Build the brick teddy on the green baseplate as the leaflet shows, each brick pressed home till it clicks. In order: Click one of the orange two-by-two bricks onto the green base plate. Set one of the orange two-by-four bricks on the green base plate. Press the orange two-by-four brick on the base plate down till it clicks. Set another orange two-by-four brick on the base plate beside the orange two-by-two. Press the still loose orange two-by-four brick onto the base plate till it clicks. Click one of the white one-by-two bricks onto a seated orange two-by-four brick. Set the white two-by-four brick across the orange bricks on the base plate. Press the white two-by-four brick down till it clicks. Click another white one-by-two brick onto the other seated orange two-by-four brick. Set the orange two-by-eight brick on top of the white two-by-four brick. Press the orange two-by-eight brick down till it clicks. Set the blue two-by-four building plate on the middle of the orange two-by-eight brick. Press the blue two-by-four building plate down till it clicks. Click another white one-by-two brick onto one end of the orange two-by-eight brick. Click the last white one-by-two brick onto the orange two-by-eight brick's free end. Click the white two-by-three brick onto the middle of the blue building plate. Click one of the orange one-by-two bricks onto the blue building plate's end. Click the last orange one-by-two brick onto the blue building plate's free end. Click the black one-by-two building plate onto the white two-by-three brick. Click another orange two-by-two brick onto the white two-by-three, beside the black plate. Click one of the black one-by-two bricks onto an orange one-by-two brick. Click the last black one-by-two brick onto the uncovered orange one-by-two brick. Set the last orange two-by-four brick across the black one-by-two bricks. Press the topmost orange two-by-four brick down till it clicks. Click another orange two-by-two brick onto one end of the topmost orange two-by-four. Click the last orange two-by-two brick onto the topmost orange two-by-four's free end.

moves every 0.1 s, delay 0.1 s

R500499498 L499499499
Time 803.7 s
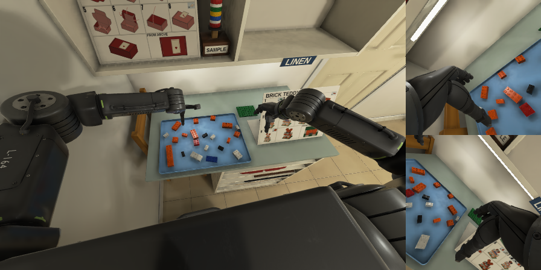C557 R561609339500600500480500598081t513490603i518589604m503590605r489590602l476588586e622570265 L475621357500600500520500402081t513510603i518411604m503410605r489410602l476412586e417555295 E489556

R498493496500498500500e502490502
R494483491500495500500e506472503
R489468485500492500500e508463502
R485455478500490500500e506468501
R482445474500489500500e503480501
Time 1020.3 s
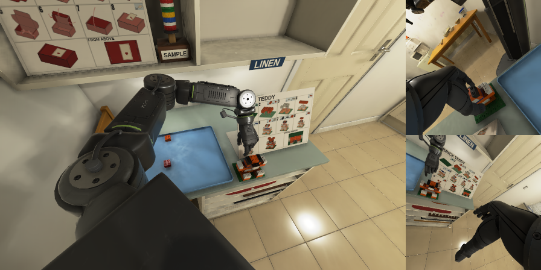C549 R595561243500600500534500594081t513490603i518589604m503590605r489590602l476588586e600537149 L538616332501600500472500596028t512489604i512433605m505464562r492466553l482467548e463558345 E543549

L431507515499484500500l500500501
L431508515500484500500
L431509515500483501500l500499501
L432509515500483501500
L433509515500483501500
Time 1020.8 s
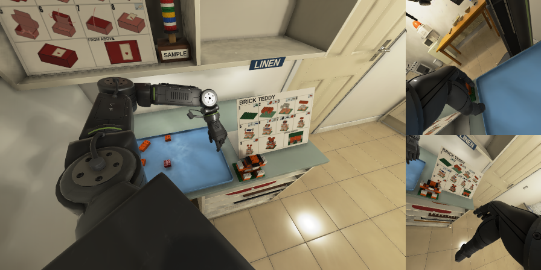C549 R595561243500600500534500594081t513490603i518589604m503590605r489590602l476588586e600537149 L510619339501600500451500587027t512488604i512433605m505464562r492466555l482468550e433558338 E543549

L433509515500483500500
L433509514500483501500
L432509515500483501500
L432509515500483501500
L432509515500483500500
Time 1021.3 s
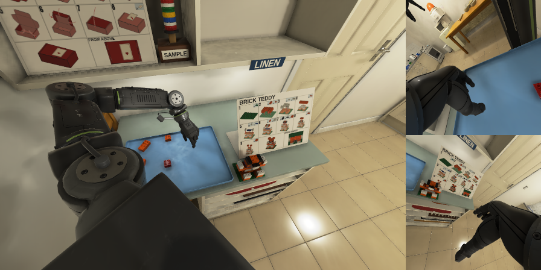C549 R595561243500600500534500594081t513490603i518589604m503590605r489590602l476588586e601536149 L482623346500600500430500572027t512488604i512433605m505464562r492466555l482467550e412554324 E543549

L433509514500483500500
L433509515500484501500
L433509515500485501500
L433509515500486501500
L433509514500486501500
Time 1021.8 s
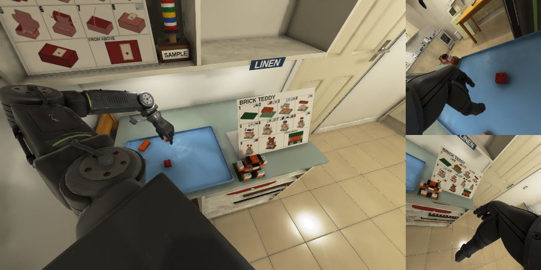C549 R595561243500600500534500594081t513490603i518589604m503590605r489590602l476588586e601536149 L454627352500600500415501553027t512488604i512433605m505464562r492466555l482467550e402549312 E543549

L433509514500489501500
L434509514501492501500
L444512512501495500500
L460516509
L477516505
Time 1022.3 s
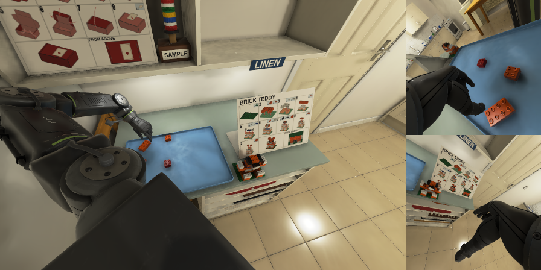C549 R595561243500600500534500594081t513490603i518589604m503590605r489590602l476588586e601536149 L426631359501600500408501539027t512488604i512433605m505464562r492466555l482467550e400549309 E543549

L490511502
hold
hold
L500499499
hold
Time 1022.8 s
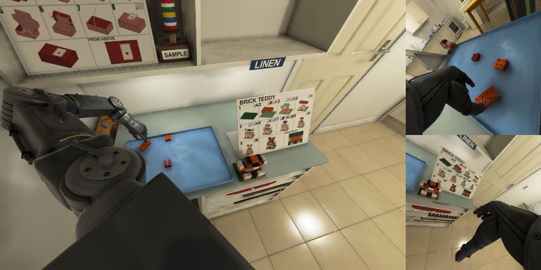C549 R595561243500600500534500594081t513490603i518589604m503590605r489590602l476588586e601536149 L420636360500600500408500538027t512488604i512433605m505464562r492466555l482467550e402551312 E543549

hold
L500505499
L501516499
L501525499
L501528499
L500523499
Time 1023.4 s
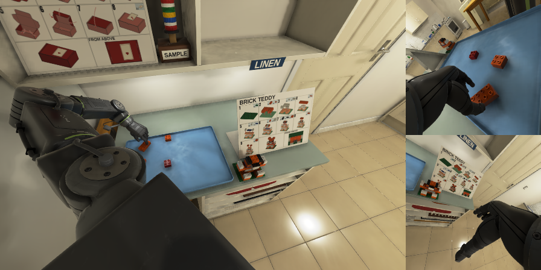C549 R595561243500600500534500594081t513490603i518589604m503590605r489590602l476588586e601536149 L420641360501600500408501538027t512488604i512433605m505464562r492466555l482467550e403552314 E543549

L500514499
hold
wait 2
Lt500497500i500503500
Lt500495500i500505500
L500500499i500505500
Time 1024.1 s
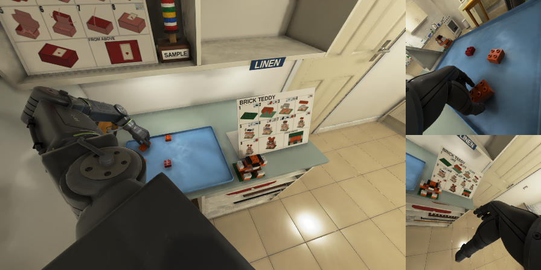C549 R595561243500600500534500594081t513490603i518589604m503590605r489590602l476588586e601536149 L420646360500600500408500538026t512487604i512434605m505464562r492466555l482467550e406554317 E543549

L500501499t500496500i500505500
Lt500496500i500505500
Li500505500
L500496499t500501500i500502500
L500484499t501489498i502513497m500500499r500500499l500500499
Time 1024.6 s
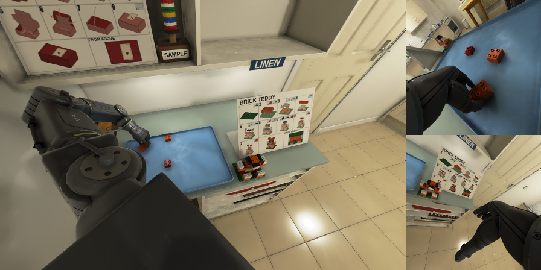C549 R595561243500600500534500594081t513490603i518589604m503590605r489590602l476588586e601536149 L420647360500600500408500538018t513482604i512440606m505464562r492466555l482467550e406554318 E543549

L502471498t502476493i504524492m500500497r500500497l500500498
L515459495500502500500t503468488i505530486l501500498
L530455491500505500500m500500497r500500498l501500498
L547461487500508500500t504468488i505531486m500500497r500500498l501500498
L557470484500511500500r500500498l500500498
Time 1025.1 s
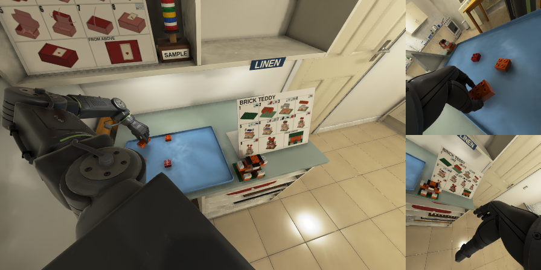C549 R595561243500600500534500594081t513490603i518589604m503590605r489590602l476588586e601536149 L425635359500600500408500540015t512481604i514443605m506464559r492466553l483467548e401550311 E543549

L564479483500513500500t504468487m500500497r500500498l500500498
L567483482499514500500
L568486482499515499500m500500497r500500498l500500498
L568486482499515499500
L567486482500516499500
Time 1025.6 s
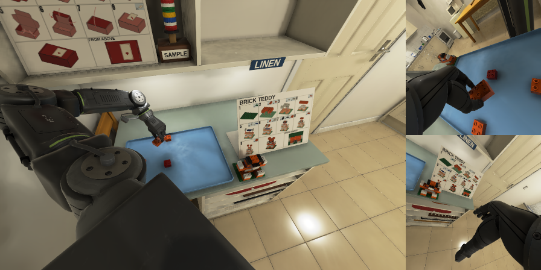C549 R595561243500600500534500594081t513490603i518589604m503590605r489590602l476588586e601536149 L450625353499600500417499556015t512481604i512443605m506464555r492466550l482467545e401548311 E543549

L567486482500516499500m500499499r500499499l500499499
L567486481500517499500
L567486481500517499500
L567486481500517499500r499499499l500499499
L566485482500516500500
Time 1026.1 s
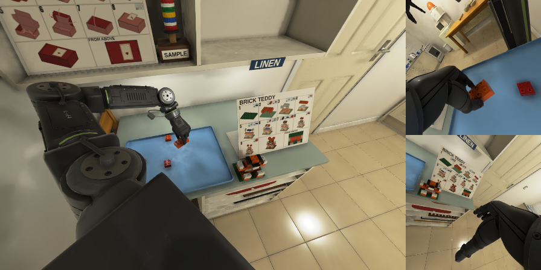C549 R595561243500600500534500594081t513490603i518589604m503590605r489590602l476588586e601536149 L478620345500600500433500574015t512480604i512443605m506463553r492465548l482466544e410552322 E543549

L567485482500516500500
L566485482500516500500
L566486482499516499500
L566486482500516499500
L567488481500515499500
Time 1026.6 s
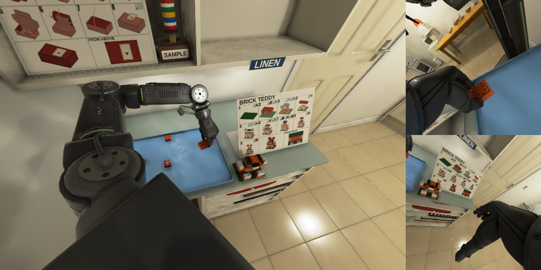C549 R595561243500600500534500594081t513490603i518589604m503590605r489590602l476588586e600536149 L507614338499600500453500588015t512480604i512443605m506463553r491465547l482465543e430559336 E543549

L567489481500514499500
L567491481500513499500
L567494482500512499500
L567497482500510499500
L564500483
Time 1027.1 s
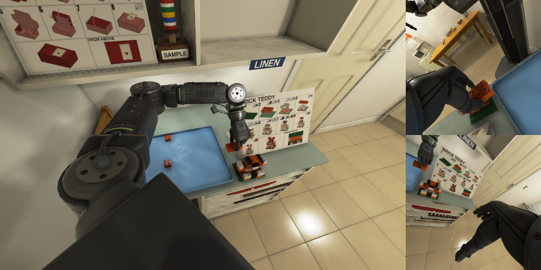C549 R595561243500600500534500594081t513490603i518589604m503590605r489590602l476588586e600536149 L535610331499600499472500596015t512480604i512443605m506463553r491465547l482465543e459564344 E543549

L549507486501503500500
L532512490501501499500
L515511495
hold
hold
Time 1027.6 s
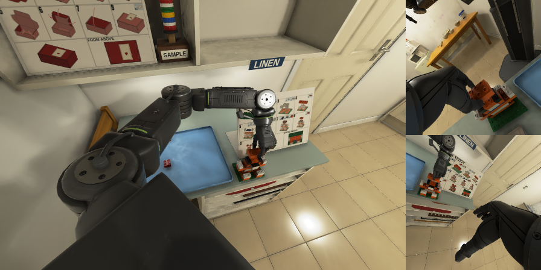C549 R595561243500600500534500594081t513490603i518589604m503590605r489590602l476588586e600537149 L554613325499600500478500598015t512480604i512443605m506463553r491465547l482465543e479566343 E543549

L499500500
L499500500500500500500
hold
hold
L499506500e502496500
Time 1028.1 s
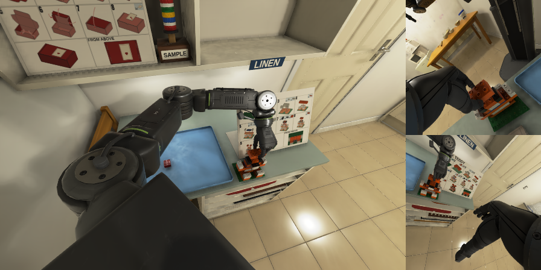C549 R595561243500600500534500594081t513490603i518589604m503590605r489590602l476588586e600537149 L555613325500600500478500597015t512480604i512443605m506463553r491465547l482465543e479566342 E543549

L499512500e502495500
L499515500e502495500
L499514499e502497500
L499512499e503497500
L499509499e503497500
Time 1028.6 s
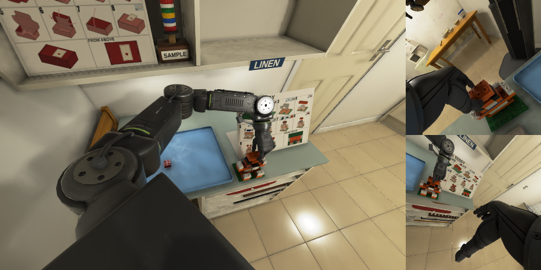C549 R595561243500600500534500594081t513490603i518589604m503590605r489590602l476588586e600537149 L555619325500600500478500597015t512480604i512443605m506463553r491465547l482465543e480565342 E543549

L499505500
hold
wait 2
Lt502483496i503517495
L499500500t499500500i500501500e501497500
Lt500501500i500499500e503492501
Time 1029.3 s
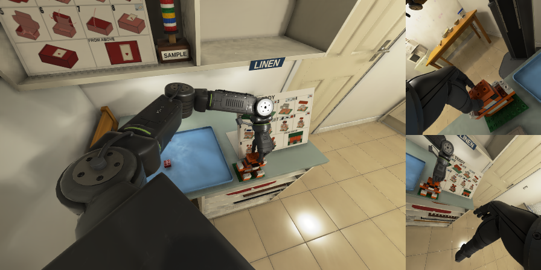C549 R595561243500600500534500594081t513490603i518589604m503590605r489590602l476588586e600537149 L555620325500600500478500598016t513481604i512442605m506463553r491465547l482465543e481564343 E543549

Lt500501500i500499500
Lt500501500i500499500
L499498500t500502500i500498500e501494500
L498493499t500508500i500492500m500501503r500501503l500500501e501488501
L498488500t500506500m500500505l500502505e500486501
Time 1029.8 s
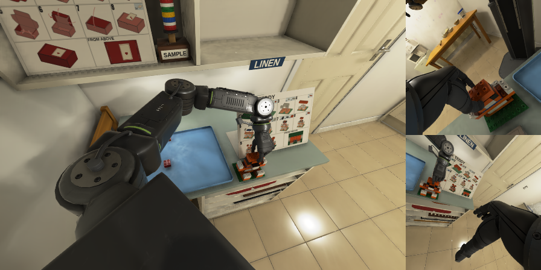C549 R595561243500600500534500594081t513490603i518589604m503590605r489590602l476588586e600537149 L555620325500600500478500597021t512484605i512439605m506463553r491465547l482465543e481561343 E543549

L498485501t500503500i500496500m500500506r500502504l500501503e499489501
L499485503m500500505r500501505e501490501
L497490510m500500504l501501502e501491500
L496494516t500499500r500499503l501501503e502490501
L495498518l501501503e502493500
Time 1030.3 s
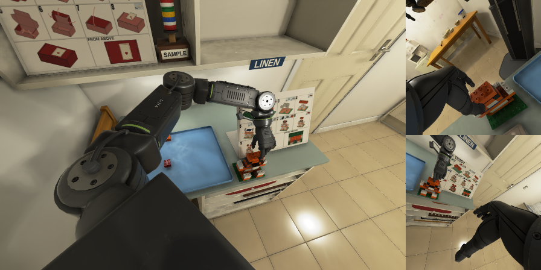C549 R595561243500600500534500594081t513490603i518589604m503590605r489590602l476588586e600537149 L555615327500600500478500598028t512489605i512433605m506463561r491467554l482467548e481556343 E543549

L496503515m500500501
L497505509l500500501
L498509504
L499510501
L499510500
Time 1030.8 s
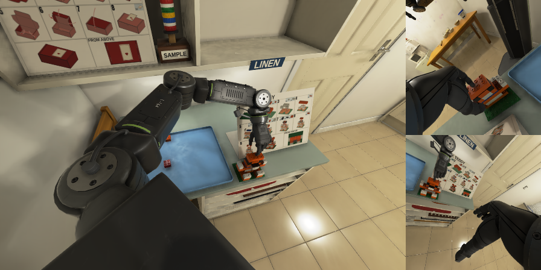C549 R595561243500600500534500594081t513490603i518589604m503590605r489590602l476588586e600537149 L554617332500600500478500597028t512488605i512433605m506463562r491466555l482468550e481555343 E543549

L499511500
L499513500
L499514501i501502500
L499516501
L499516501i501501501
